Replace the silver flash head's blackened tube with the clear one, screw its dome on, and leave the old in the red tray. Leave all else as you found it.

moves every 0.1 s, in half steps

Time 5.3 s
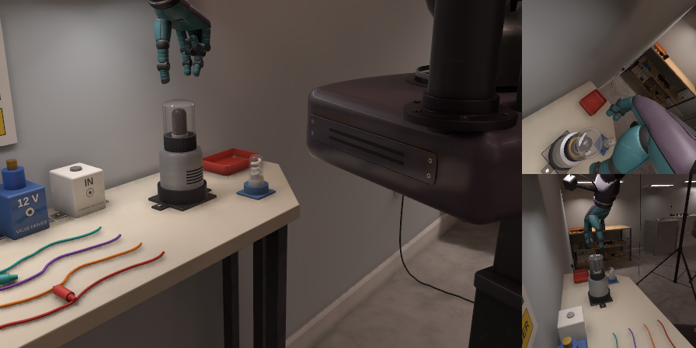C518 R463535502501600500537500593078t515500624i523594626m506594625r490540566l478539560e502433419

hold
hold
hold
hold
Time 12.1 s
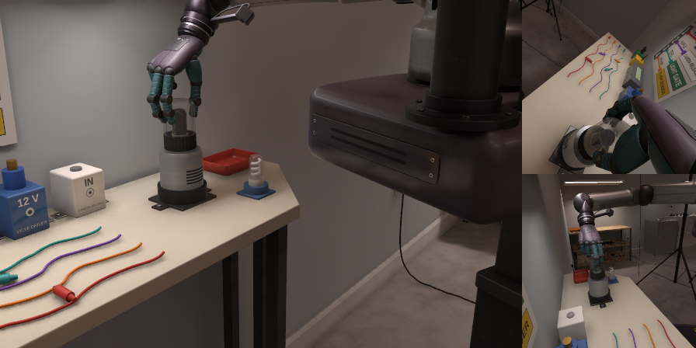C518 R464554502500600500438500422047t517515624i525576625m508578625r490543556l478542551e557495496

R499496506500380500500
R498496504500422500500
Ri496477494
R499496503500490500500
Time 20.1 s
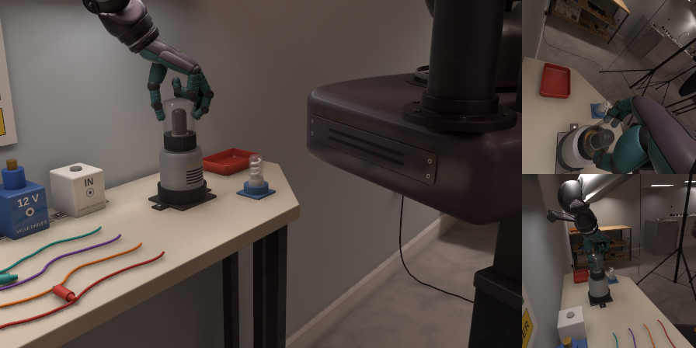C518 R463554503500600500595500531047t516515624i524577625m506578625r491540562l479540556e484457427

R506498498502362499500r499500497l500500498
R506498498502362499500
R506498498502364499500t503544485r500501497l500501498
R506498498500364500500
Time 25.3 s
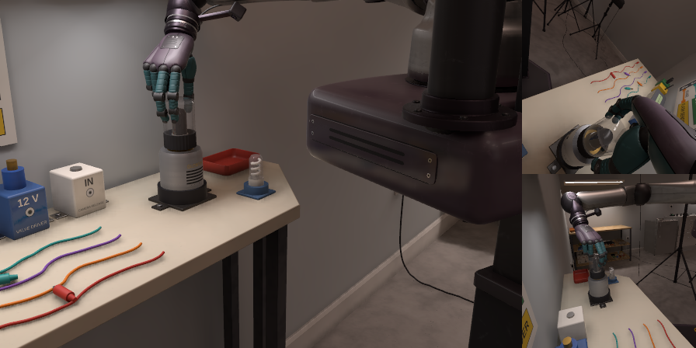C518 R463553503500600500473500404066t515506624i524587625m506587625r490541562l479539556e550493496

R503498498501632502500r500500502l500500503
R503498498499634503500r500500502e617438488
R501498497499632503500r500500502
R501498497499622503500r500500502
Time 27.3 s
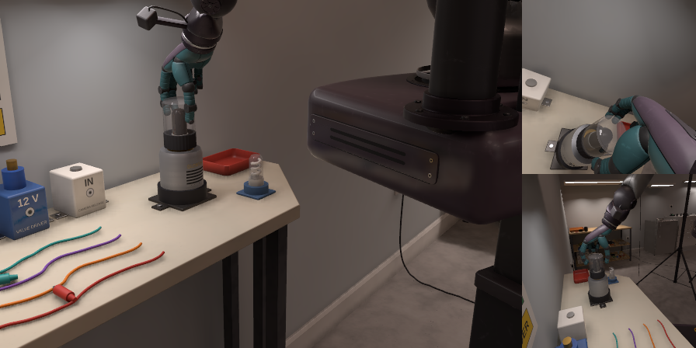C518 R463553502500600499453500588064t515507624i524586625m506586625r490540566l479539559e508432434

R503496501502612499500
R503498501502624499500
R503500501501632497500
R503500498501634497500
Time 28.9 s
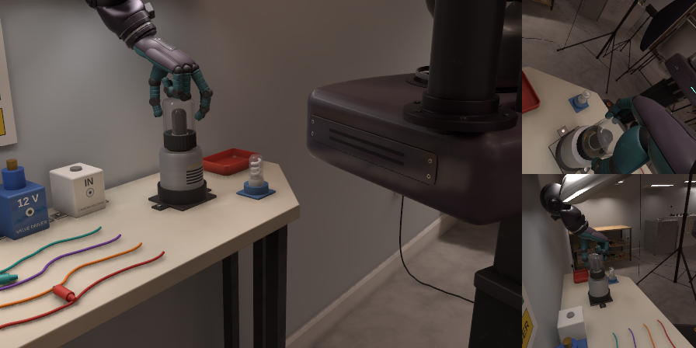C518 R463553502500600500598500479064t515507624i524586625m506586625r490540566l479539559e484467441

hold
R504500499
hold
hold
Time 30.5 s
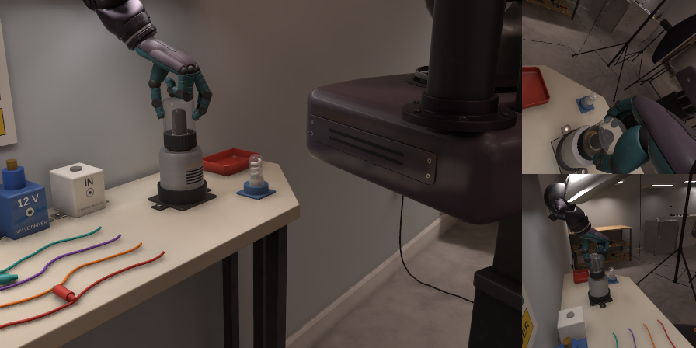C518 R463553503500600500600500503048t515514624i524577625m506578625r490540563l479539557e484463435

R504498499500368500500t504543486i498477495r500500497l501501498
R504498499502364499500m499478493l501501498
R504498499502364499500r500500497l500500498
R503498498502364499500l500500498
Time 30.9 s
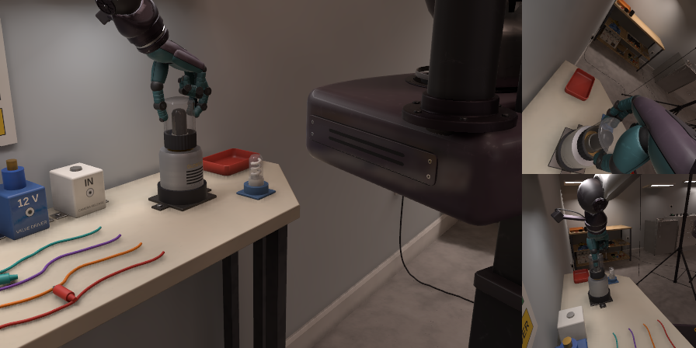C518 R463553503500600499575500566048t515514624i525576625m506577625r490540561l479540555e488449422

R505498497500364500500
R505498497501364502500r500501498l500501498
R505498497501368502500
R505498497501382502500
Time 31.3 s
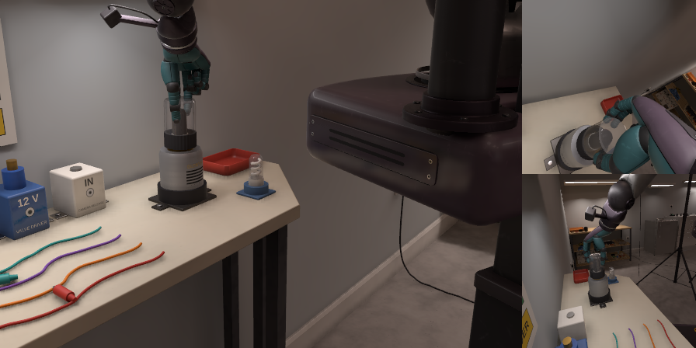C518 R463553503500600499493501600048t515514624i524577625m506577625r490541558l479541552e499437423

R503500498501398502500r499501498l500501499
R504500499500410500500
R504500499500424500500
R507498500498440501500
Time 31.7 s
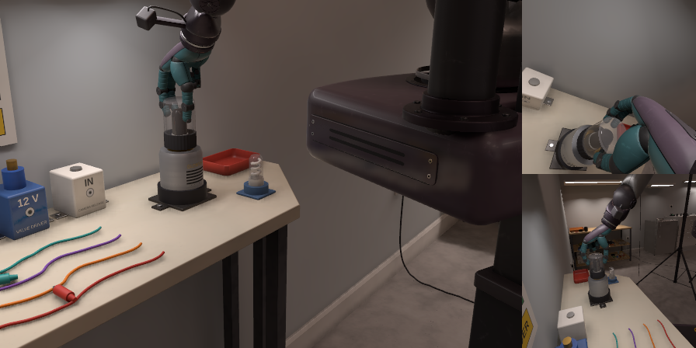C518 R463553502501600500445500583048t515514624i525577625m506577625r490542556l478542551e513431439

R507498500499452503500
R506500498498456501500
R506502498500458500500
R506500501500458500500e637542628
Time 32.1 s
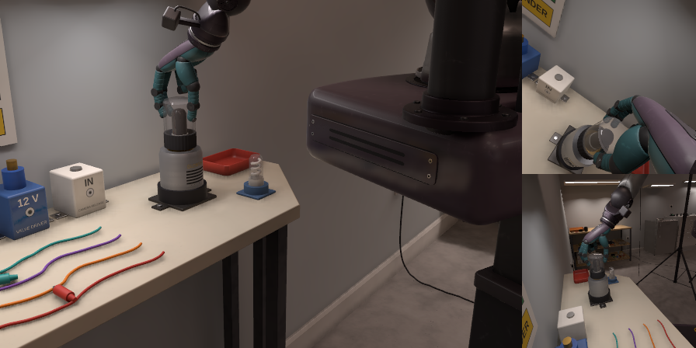C518 R463553502501600500420500560048t515514624i524577625m506577625r490542556l478542551e529431456

R506500501498454501500e658570638
R507500503498450501500
R507498503498444501500
R507496503498440501500
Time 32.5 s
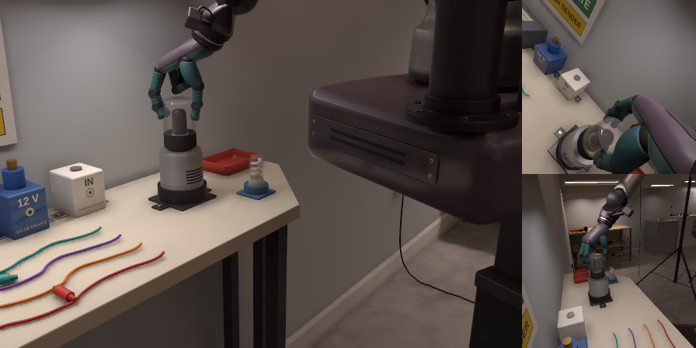C518 R463553502501600501406500533048t515514624i524577625m506577625r490542556l478542551e555444477

R507496503498436501500
R505496504498422501500
R505494504497408499500
R505494504497392499500
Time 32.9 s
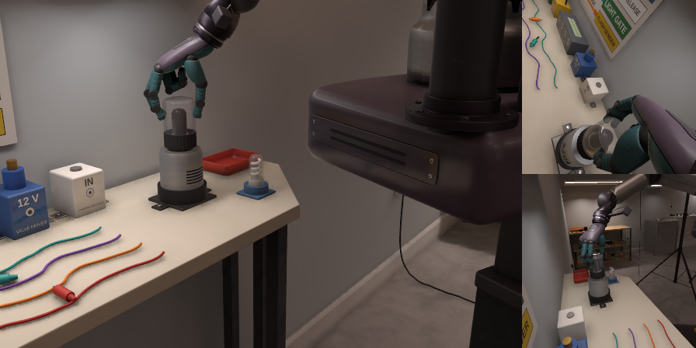C518 R463553502501600501401501489048t515514624i524577625m506577625r490542556l478542551e572472491

R506494501497378499500
R506494501497368499500e419604522
R504494499497364499500
R506496501497364499500
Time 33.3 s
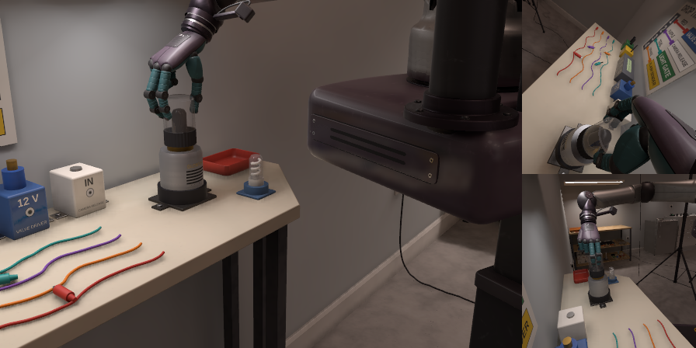C518 R463552502499600501435501424048t515514624i524577625m506577625r490542556l478542551e561491496

R504496499499364498500
R504494499498392497500e376510483
R504494499498436497500
hold
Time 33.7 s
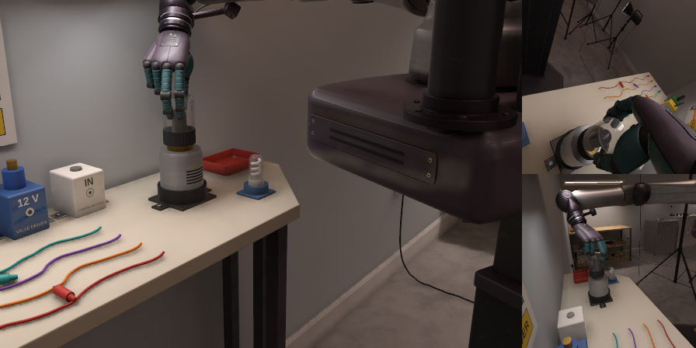C518 R463552502499600500495500400048t515514624i524577625m506577625r490542556l478542551e541494494

hold
hold
R502498499
Rt505543486i497477494m500479494r500501500
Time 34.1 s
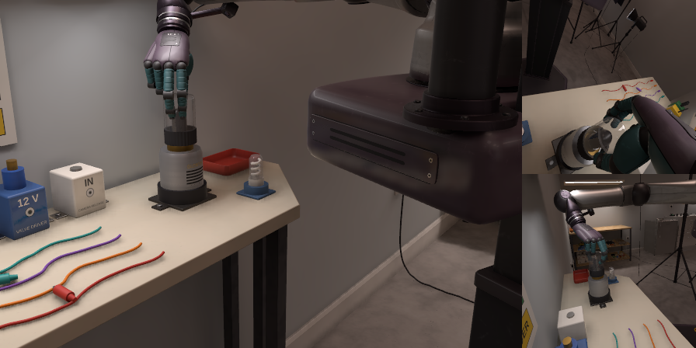C518 R464552503500600499497499400048t515514624i524577625m506577625r490542556l478542551e540494494

R502496499500504500500
R503488498500522500500
R503476498500546500500
R503462501501576502500
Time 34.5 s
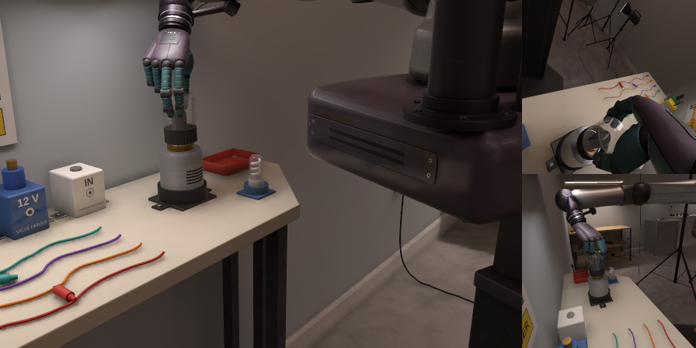C518 R463550502500600499486500401048t516514624i524577625m506577625r490543556l478542551e544493495

R503450501501600502500e609470509
R504444499501614502500
R503440498500616500500
R504436495498602501500
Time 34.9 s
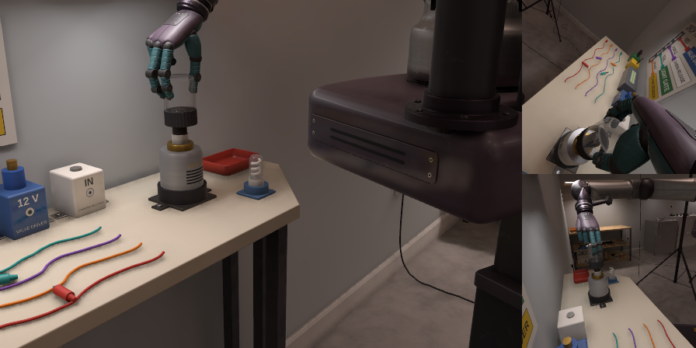C518 R464543503501600501438501422048t516514624i524577625m506577625r490543556l478542551e563485495

R506436487499586503500e576422477
R512442468499568503500
R524460446501556502500
R535494422501552502500
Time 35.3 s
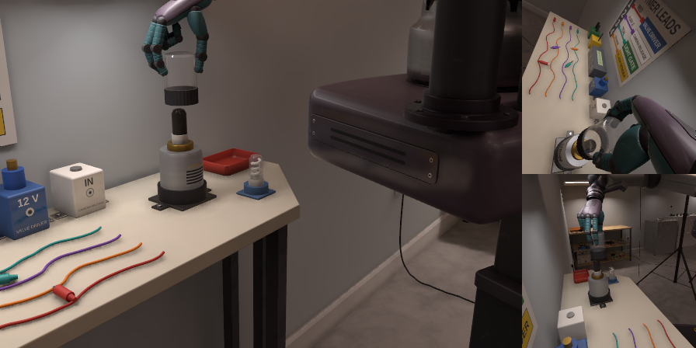C518 R465532499500600500406500466048t516514624i524577625m506577625r490543556l478542551e575470490

R540532409500554500500t503543486
R541566406500558500500
R536580416498556501500
R527568439499546503500
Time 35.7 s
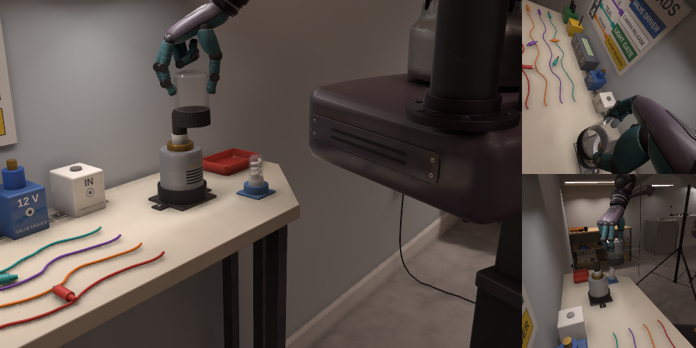C518 R472541484501600501400501498048t516514624i524577625m506577625r490543556l478542551e578450479

R518550462499532503500e432412444
R512538475500524500500e426432450
R510536479500520500500e408434443
R511538476499518498500e381428425
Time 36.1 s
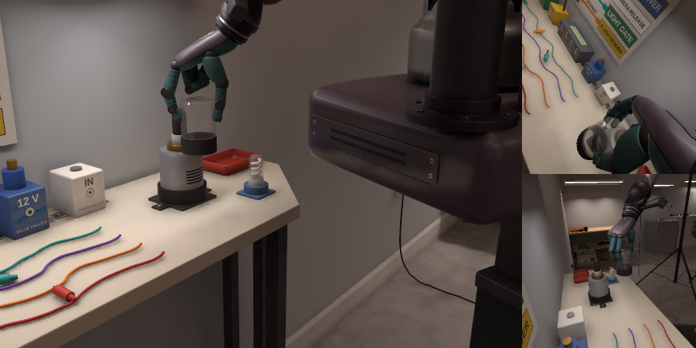C518 R474550478500600500401500516048t516514624i524577625m506577625r490543556l478542551e565436470

R511534476498518501500e359430406
R508536480498522501500e354450405
R506538487501526502500e363474420
R508544490503528501500e383498443
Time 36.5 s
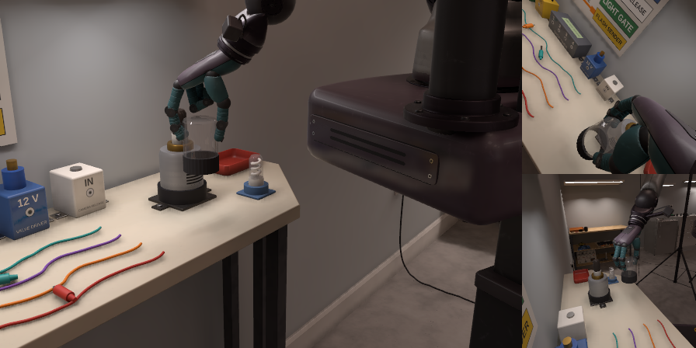C518 R475556474500600498403500526048t516514624i524577625m506577625r490543556l478542551e541427455

R509548492503528501500t502543486m500479493
R511560491502530499500
R508572490502536499500
R507578493502532499500
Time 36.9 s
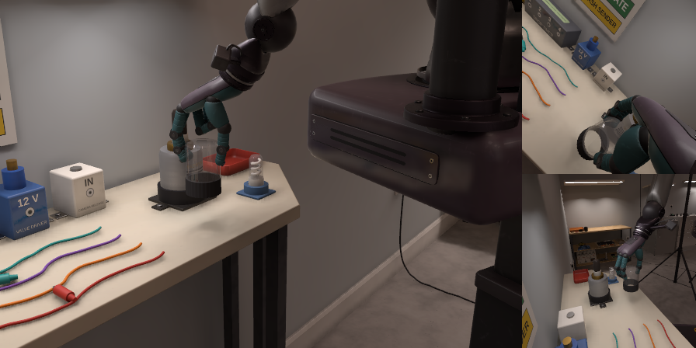C518 R476565473499600499409500542048t515514624i524577625m506577625r490543556l478542551e522430450

R505574497
R506560498502508499500
R504542499
R503524498
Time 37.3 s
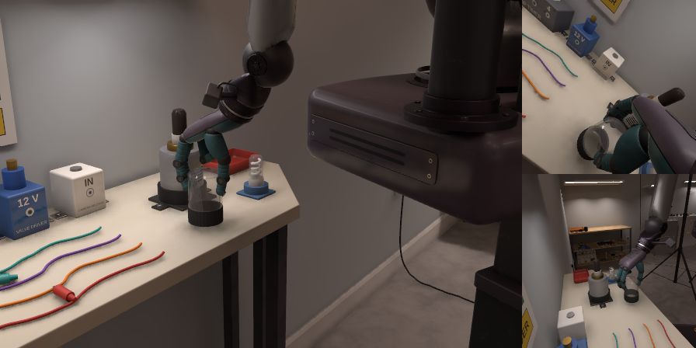C518 R477578472500600500415500553048t515514624i524577625m506577625r490543556l478542551e510439451

R502510499
hold
hold
Rt503531493i498483497m500485496
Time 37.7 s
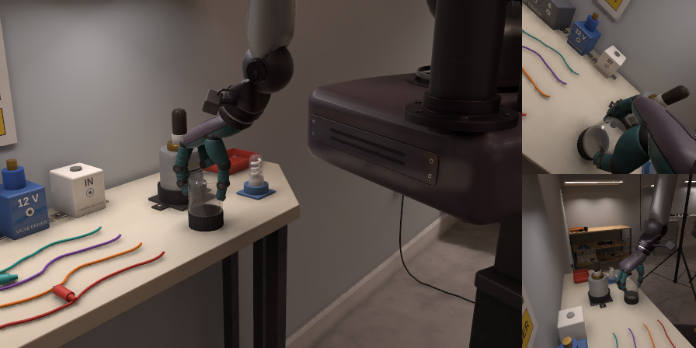C518 R477579472500600500415500553048t515514624i524577625m506577625r490543556l478542551e509441451

R503500501500498500500t501509499i499495499m500495499
Rt500499500i500501500m500501500
Rt500497500i500504500m500504500
Rt500495499i500505500m500505500
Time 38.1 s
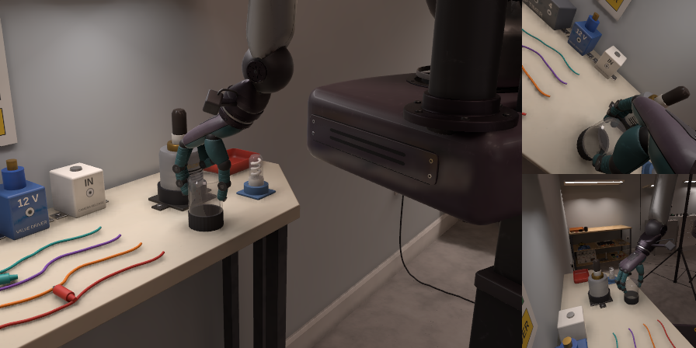C518 R477579472500600500415500552052t515511624i524578625m506579626r490543556l478542551e509441452

R502494499t500491500i500511500m500511500r500499504l500500503
R502474499t500495500i500507500m500506500l501498505
R502450499500502500500t500499500i500503500m500503500r500497504l500499503
R500416507m500499500r500499505l501498505
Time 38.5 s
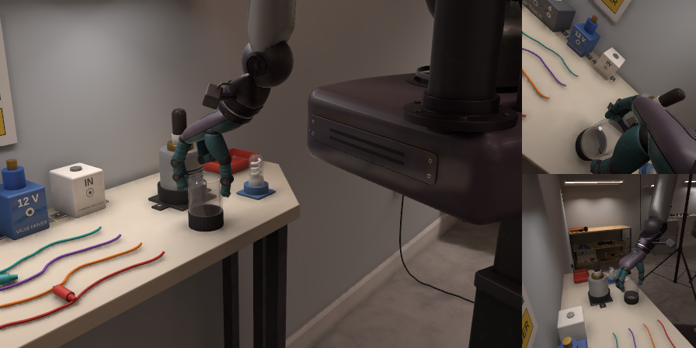C518 R477576472500600500415500552067t515505624i524587625m506587626r490541560l478540555e512438450

R494392516t500503500r500499505
R485382536r500501503
R477384556r500500502
R470396577l500500501
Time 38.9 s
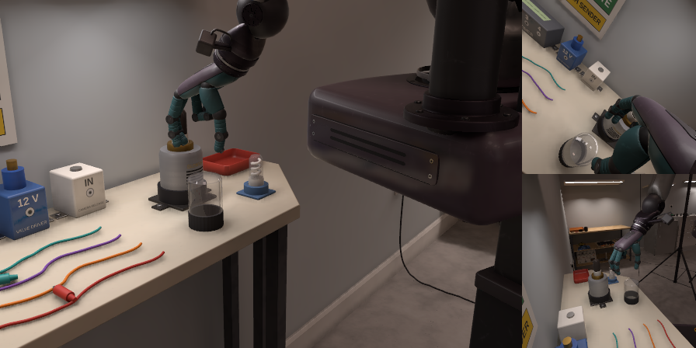C518 R475560476500600500415500553064t515507624i524586625m506587626r490540565l479539559e527425444

R463408594
R461430600r500500501
R459452601
R465480585
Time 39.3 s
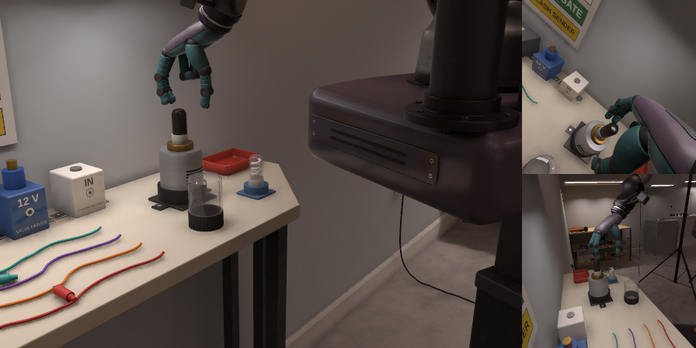C518 R467544494501600500415501553064t515507624i524586625m506587626r490540566l479539560e541425453

R475500564
R488506537
R495504515
hold
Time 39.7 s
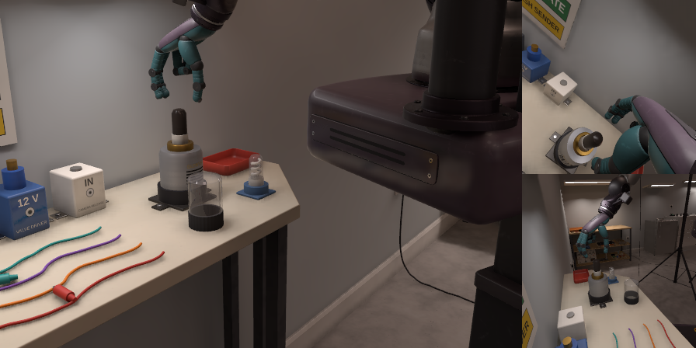C518 R464545502501600500415501553064t515507624i524586625m506587626r490540566l479539560e543430460

hold
hold
hold
R502498499
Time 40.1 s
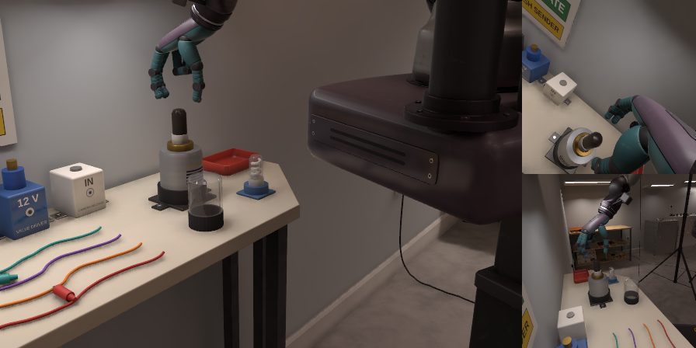C518 R463545503500600500415500553064t515507624i524586625m506587626r490540566l479539560e542430460

R501498497
hold
hold
hold
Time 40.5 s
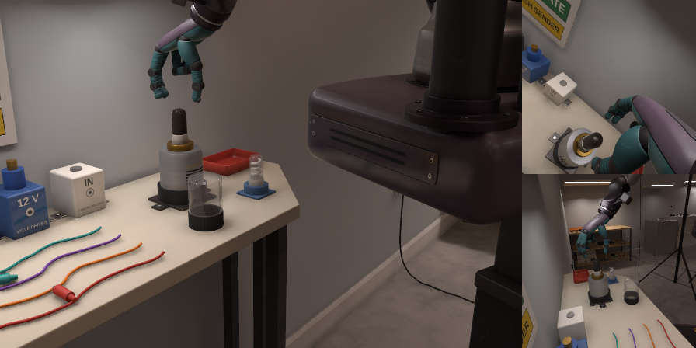C518 R463545502500600500415500553064t515507624i524586625m506587626r490540566l479539560e542430460

R502522499t500506500i500494500m500494500
R502546499t500505500i500498500m500498499
R502574499t501518499i499491500m500492499r500500498l500500498
R502586499t500504500i500495500m500495500r500501500l501500500
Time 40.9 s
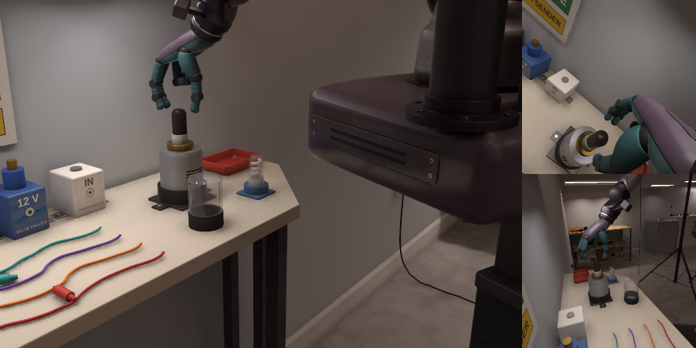C518 R463551502500600500415500553053t515514624i524582625m506583625r490540566l479539559e538432462

R502580499t500503500i500495500r500500501
R502564499t499500500m500499500r500500501l500500501
R502536499t501517497i499492499m500493498r500500498l500500499
R503516498t500499500i500499500m500499500r500500499l499500500
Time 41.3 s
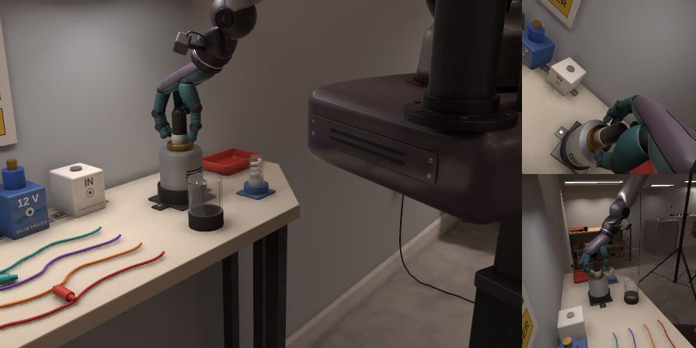C518 R463563502500600500415500553040t515522624i524576625m506577625r490540566l479539559e530438464

Rt501510498i499493499m500493499r500500499l500500499
Rt499491501i500503500m500501501r500500501l500500501
Ri500502500
Rt499500501i501497501m500497501r500500501
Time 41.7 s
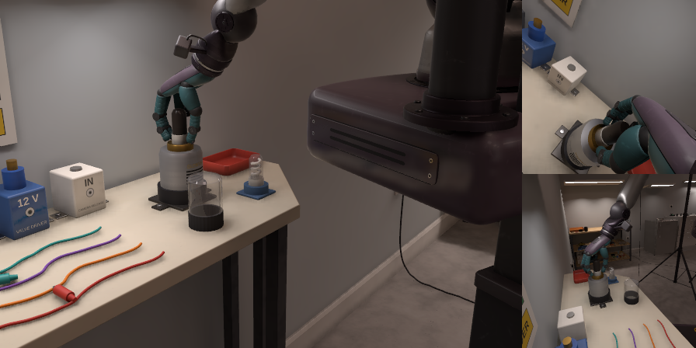C518 R463564502500600500415500553035t515523624i523573625m506573625r490540565l478539559e529438464

Rt500504500i500496500
Rt500505500i500495500m500495500
Rt500504500i500494500m500500499
Ri500496500m500500499
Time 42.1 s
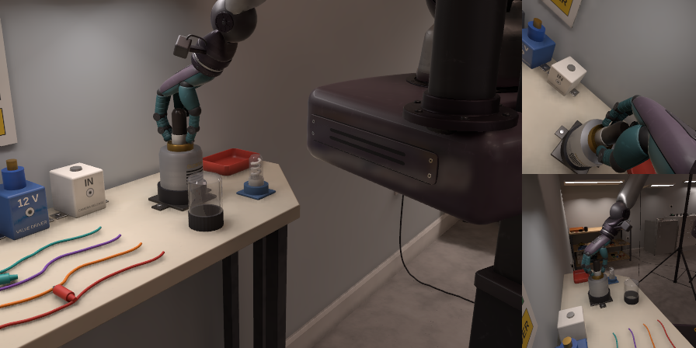C518 R463564502500600500415500553031t515525624i524569625m506572626r490540566l478539560e529438464

Rt500503500i500495500
Rt500499500i500498499
Rt501507498i499494498m500496499r500500499l501500499
Rt502518495i499489497m500491498r500500497l501500497
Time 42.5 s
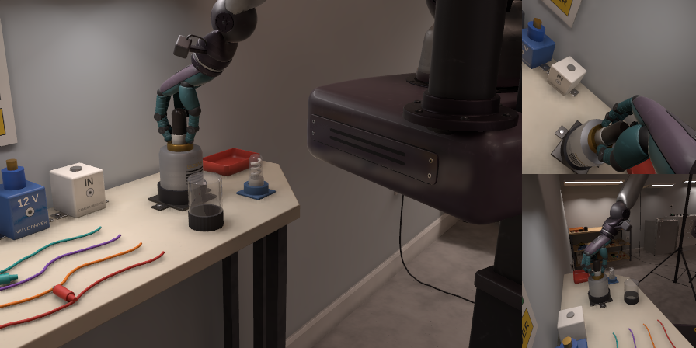C518 R463564502500600500415500553030t515525624i524568626m506572625r490540566l478539560e529438464

Rt501514496i499491498m500493498
Rt501511498i499492499m500498500r500500497
Rt501511497i499491498m500499500r500501497l500500498
R502498499500500500500t501512497i499490498
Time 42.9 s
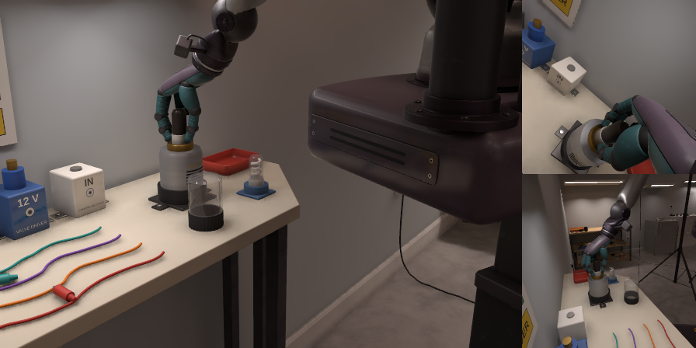C518 R463564502500600500415500553025t515528624i524568626m506567624r490540562l479539557e529438464

R502490499t501515496i498488497m500496499l500501498
R503478501t501516496m500495499r500501499
R503462505t502517495m500494498
R506448513t502518495i498488497m499492498r500500499l500500499
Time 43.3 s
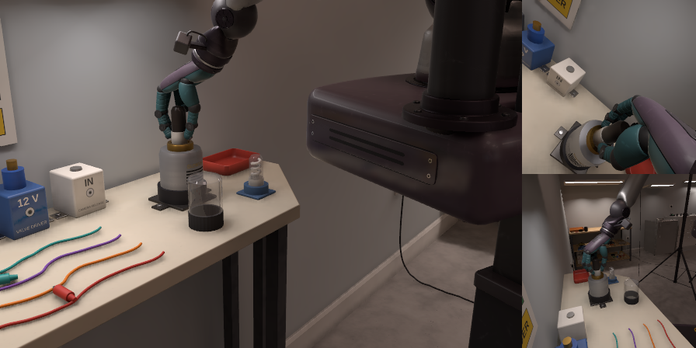C518 R463562502500600500415500553022t515529624i524566626m506567624r490541560l479540555e531437464

R518464534t502519494m499492497
R527486559t502520493i498487496r500500499
R534510585t503522493m500492497r499501499l500501499
R543524601
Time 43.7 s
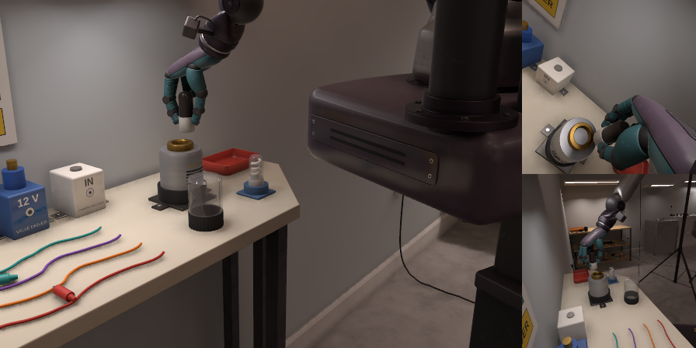C518 R466557509500600500415500553022t515529624i524566626m505566624r490541559l478540554e541438470

R547536611t503523492i498486495m500491496r500501499l500501499
R549544614t503525491i498485495m500490496r500500499
R549550614
R548554612t503527490i498484495m500490496r500500499l501500499
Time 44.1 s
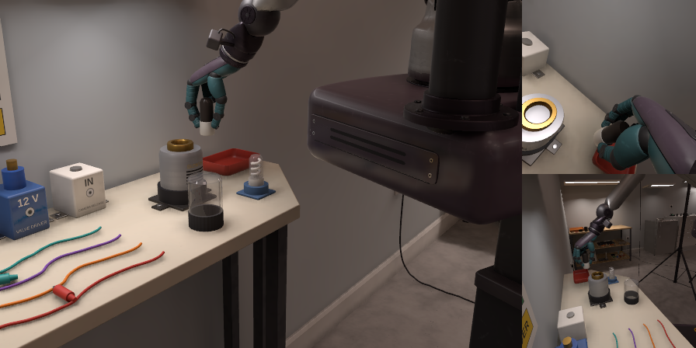C518 R473564528500600500415501553021t515529624i524565625m506566624r490542558l478541553e555453484

R546554606
R541552595t503529489i498483495m500489496r500501499l500500499
R533544576
R526536557t504530488i497482494m500487495r500501499e526572521
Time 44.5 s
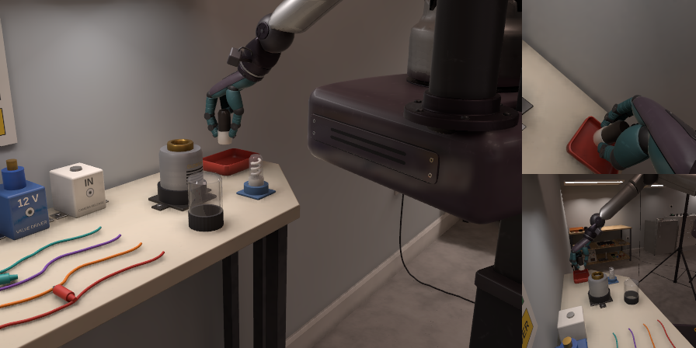C518 R482574548500600499415500553021t515530624i525565626m506566624r490543557l478541552e564471492

R515520533e513546513
Re511524505
R501500502
hold
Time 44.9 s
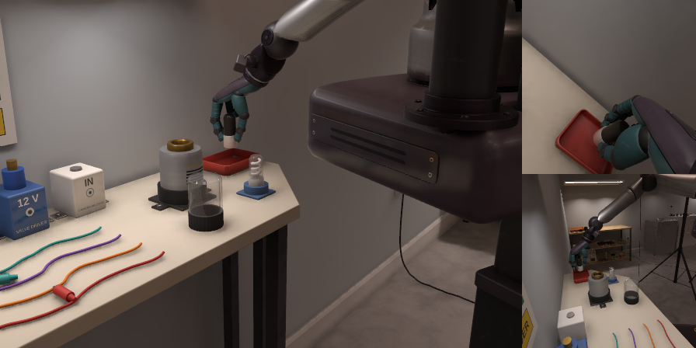C518 R484577552500600500415500553021t515530624i524565626m506566624r490543557l478541552e567477493

hold
hold
hold
R499498498
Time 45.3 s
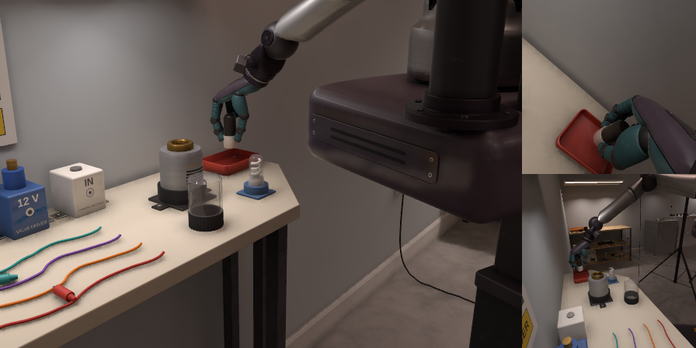C518 R484577552500600500415500553021t515530624i524565626m506566624r490543557l478541552e567477493

R498498497
hold
hold
hold
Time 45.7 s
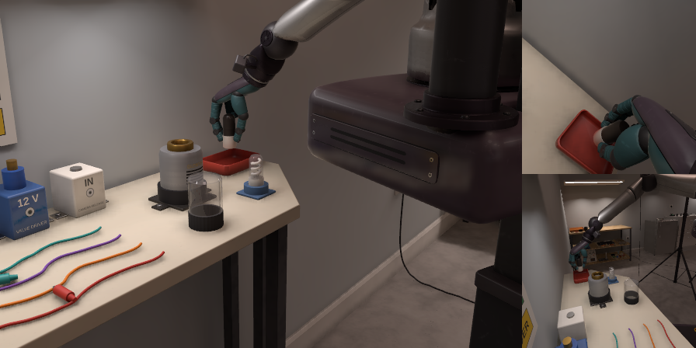C518 R483577552500600500415500553021t515530624i524565626m506566624r490543557l478541552e566477493

R500516500
R500536500
R499550498
R499550498
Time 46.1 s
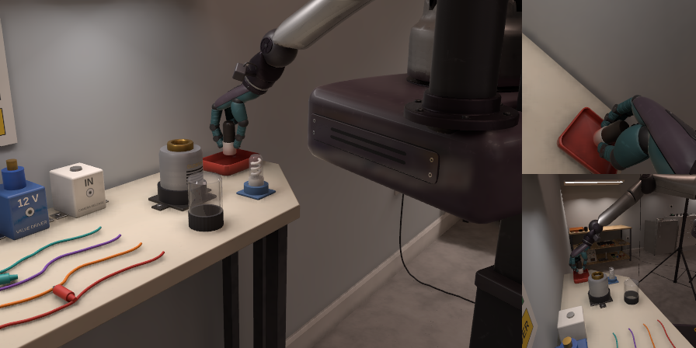C518 R483581552500600500415500553021t515530624i524565626m506566624r490543557l478541552e565481494

R501540497
R501528497
R502514499
hold
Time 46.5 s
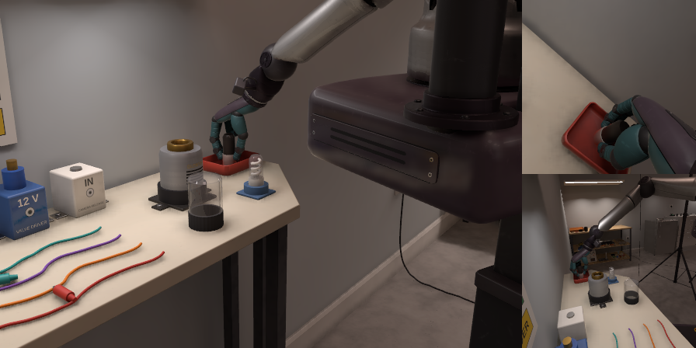C518 R483588552500600500415500553021t515530624i524565626m506566624r490543557l478541552e564485495

R502502499
hold
hold
Rt502516495i499491497m500493497
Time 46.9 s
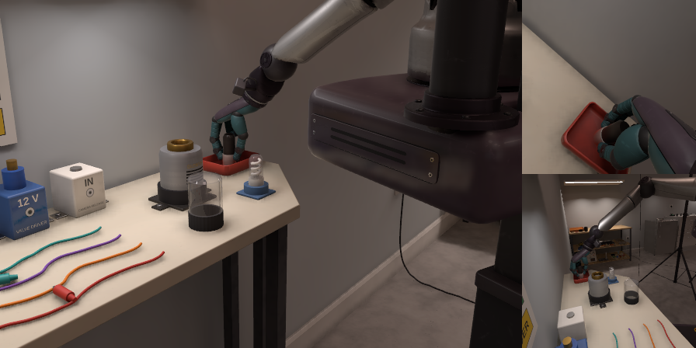C518 R483588552500600500415500553021t515530624i524565626m506566624r490543557l478541552e564485495

R502500499500498500500t500501500i500499500m500499500
Rt500498500i500502500m500502500
Rt500496500i499504500m500504500
R501500497t500494499i499507499m500507500r500499502l500500502
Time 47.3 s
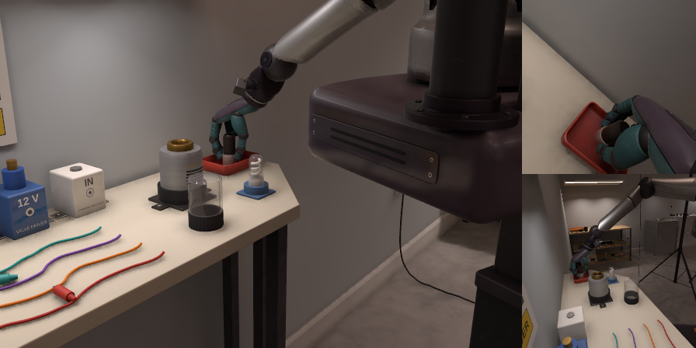C518 R483588552500600500415500552026t515527624i524568626m506568624r490543557l478541552e565485495

R501494497t500494500m500507501r500498503l501498503
R501474497t500496500i500503500m500502501r500497504l501497503
R501452497500502500500r500497504l500499503
R502428499t500500501i500499500m500498500r500498504l500500502
